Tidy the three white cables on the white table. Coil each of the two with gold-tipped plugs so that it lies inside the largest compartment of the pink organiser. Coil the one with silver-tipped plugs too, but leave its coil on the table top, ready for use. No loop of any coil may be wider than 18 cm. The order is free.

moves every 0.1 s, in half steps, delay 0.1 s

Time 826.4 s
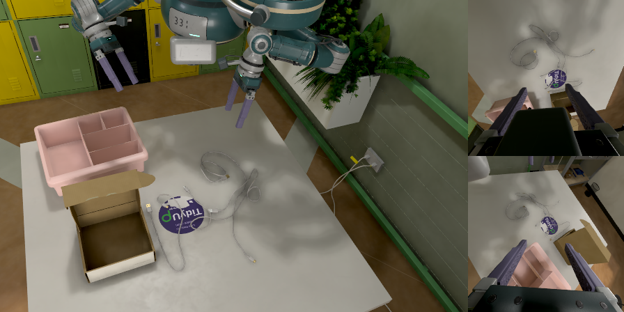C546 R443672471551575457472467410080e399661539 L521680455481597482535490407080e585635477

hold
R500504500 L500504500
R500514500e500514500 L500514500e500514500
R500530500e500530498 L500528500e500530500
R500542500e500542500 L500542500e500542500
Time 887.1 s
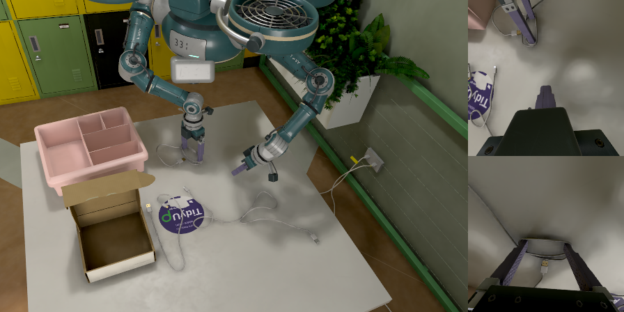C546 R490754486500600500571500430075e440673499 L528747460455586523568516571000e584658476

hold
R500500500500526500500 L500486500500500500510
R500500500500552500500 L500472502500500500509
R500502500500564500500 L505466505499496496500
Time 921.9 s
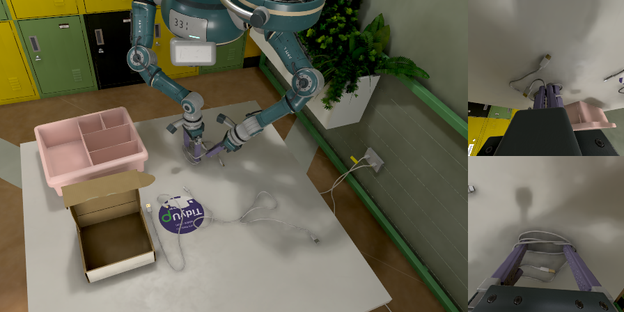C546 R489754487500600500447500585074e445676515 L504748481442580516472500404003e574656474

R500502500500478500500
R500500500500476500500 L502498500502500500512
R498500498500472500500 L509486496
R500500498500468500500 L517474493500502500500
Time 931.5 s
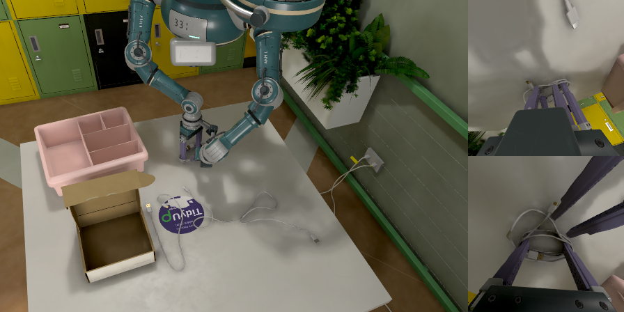C546 R489754486500600500440500420070e444668506 L495749474473580554404479484026e545664466

R502500500500500498490 L510460478498498498500
R502500500500500500490 L517452470495496495503
R500494500500500500490 L524454455483486483500
R500488500 L529460440470476471500
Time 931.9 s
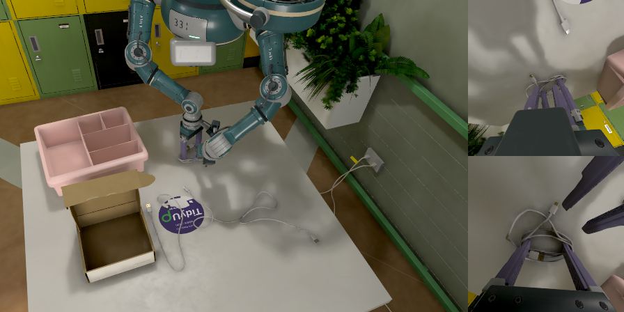C546 R489754486500600500439500421062e444668506 L498740468475583550403482482026e550659463

R500476498500500500491 L534464431461470465500
R500466498 L539466428456468461500
R500456500 L546472430453466464500
R498452502 L553476435447464469500e515456493
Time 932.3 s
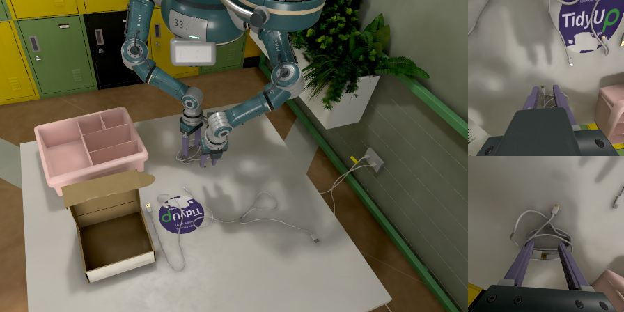C546 R489748486500600500439500421048e442666505 L506732454491598519407499464029e555646459

R500456502 L560478438444464474500
R500464500 L562478442445464478500
R500480500 L550482452454470482500
L534488465465480488500
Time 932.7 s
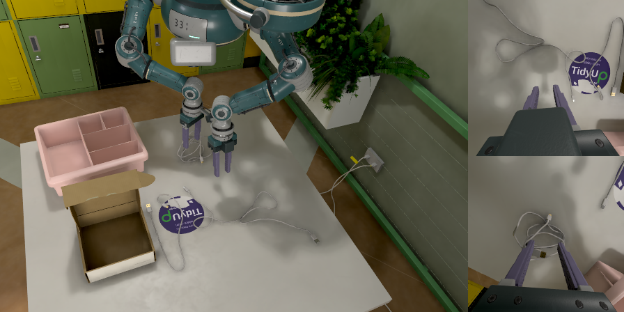C546 R489740486500600500439500421048e439662502 L519728441510597480419496442029e559639459

L519494482482490493500
L507498495493496497500
hold
hold
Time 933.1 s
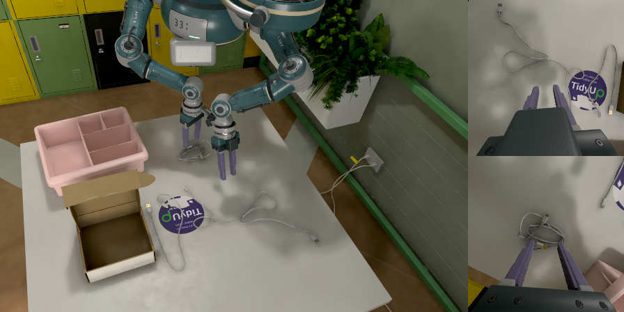C546 R489739486500600500439500421048e439661502 L522726438516594469423492437029e559640459

hold
hold
hold
hold
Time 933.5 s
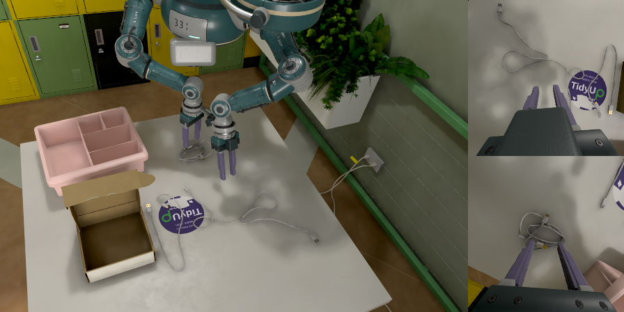C546 R489739486500600500439500421048e439661502 L522726438516594469423492437029e559640459

hold
hold
R501506492500474500497
R501512484500446500493
